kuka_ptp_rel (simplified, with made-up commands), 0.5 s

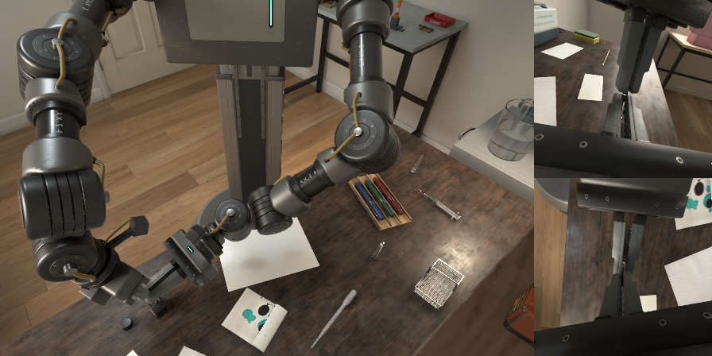R joints 86 0 -116 32 -75 34 151, 630 -131 104, -18 18 -97, 45 89 8, 4. L joints 64 6 -120 74 30 -27 -102, 619 -119 77, 68 -69 -26, -71 -70 0, 7. Torso joints 735. Base. Camera 924 124 707, -70 -5 -71, -7 100 0

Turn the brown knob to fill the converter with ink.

R: PTP_REL {A1 -0.01, A2 -0.48, A3 -0.96, A4 -0.94, A5 0.10, A6 1.08, A7 -0.23}
R: GRIP(12.4)
L: GRIP(0.0)
